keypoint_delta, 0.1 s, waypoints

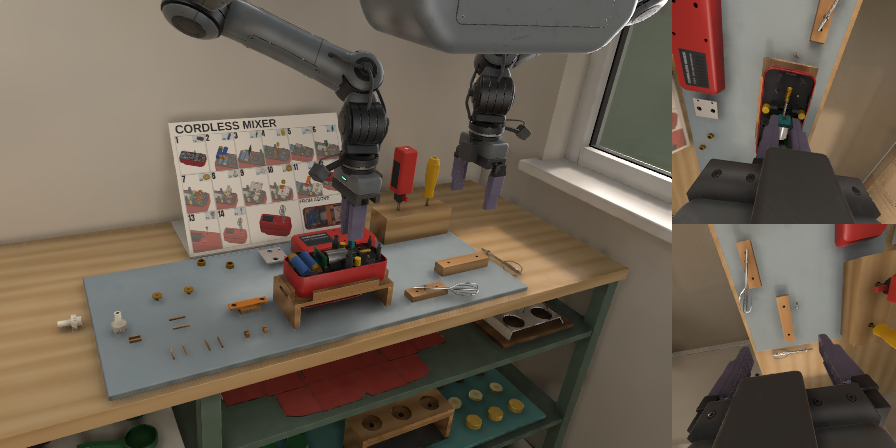R 321 441 1088, 0 100 0, -46 0 89, 94. L 65 474 944, 0 100 1, 46 0 -89, 17. Base. Camera 642, 3 44 90, 100 -7 0

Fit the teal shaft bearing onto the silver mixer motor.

R499500501500500499503501501 L501511498494501510501500497 B500500500
